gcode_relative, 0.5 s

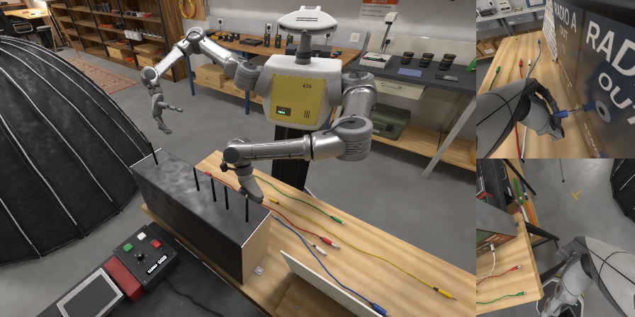R 303 -530 1021, 4 88 -47, 48 -43 -77, 104, tips 9 -10 133, 25 112 135, 7 113 135, -11 113 131. L 615 -76 907, 33 -31 -89, -20 -95 25, 0, tips 18 -39 122, 22 -62 124, 7 -49 68, -11 -46 60. Base. Camera 1075 110 1576, -71 -29 -64, -36 93 -3

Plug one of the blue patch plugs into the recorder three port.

T2 G91 G1 X13.2 Y-3.9 Z0.1 A0.0 B0.0 C0.0 S0.3
T2 M100 (thumb) 0.1 -0.9 -0.1
T2 M100 (index) -0.3 1.2 0.4
